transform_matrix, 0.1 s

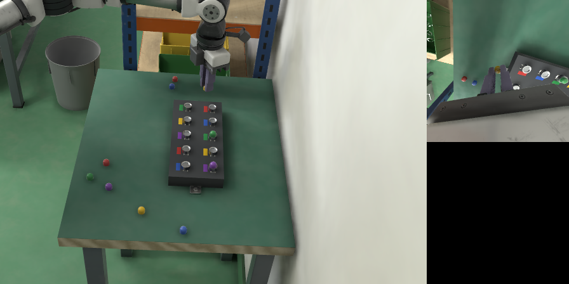R 865 127 859, 0 0 -100, 31 -95 0, 13. Camera 577 -927 1701, 21 69 -69, 97 -22 8
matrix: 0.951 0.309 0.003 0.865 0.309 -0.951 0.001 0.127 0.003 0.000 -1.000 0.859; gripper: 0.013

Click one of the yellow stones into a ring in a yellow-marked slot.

matrix: 0.951 0.310 0.000 0.840 0.310 -0.951 -0.001 0.088 -0.001 0.001 -1.000 0.869; gripper: 0.000
